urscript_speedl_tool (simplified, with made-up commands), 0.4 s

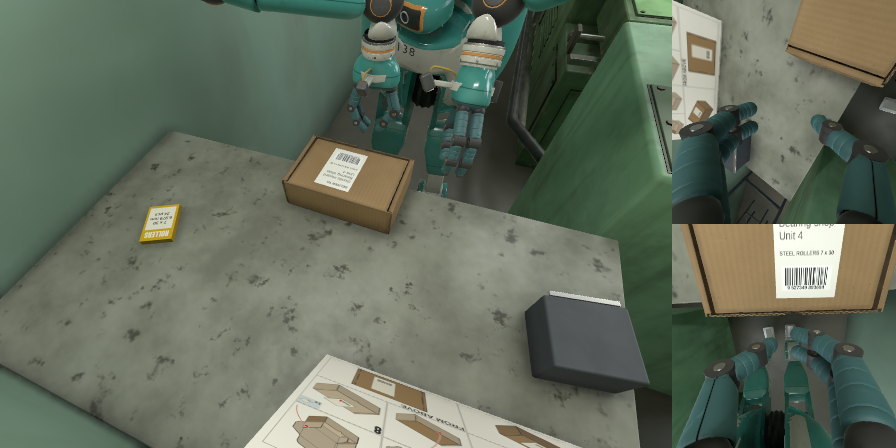R 56 460 589, -3 100 -7, -93 0 37, 14, tips 0 -16 146, 12 15 147, -12 15 147. L 176 411 422, -18 88 -44, 7 46 89, 59, tips 0 39 145, 12 -37 147, -12 -37 147. Base. Camera 1378, -4 81 58, 100 5 0

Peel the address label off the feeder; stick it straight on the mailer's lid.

right: speedl(in_tool([-0.031, -0.011, 0.149, 0.00, 0.17, 0.01]), a=5)
right: rq_move(228)
right: set_thumb([0.000, 0.000, 0.000])
right: set_index([0.000, 0.000, 0.000])
right: set_middle([0.000, 0.000, 0.000])
left: speedl(in_tool([0.000, 0.000, 0.000, 0.00, 0.00, 0.00]), a=5)
left: rq_move(134)
left: set_thumb([0.000, 0.000, 0.000])
left: set_index([0.000, 0.000, 0.000])
left: set_middle([0.000, 0.000, 0.000])
set_base([0.000, 0.000, 0.000])
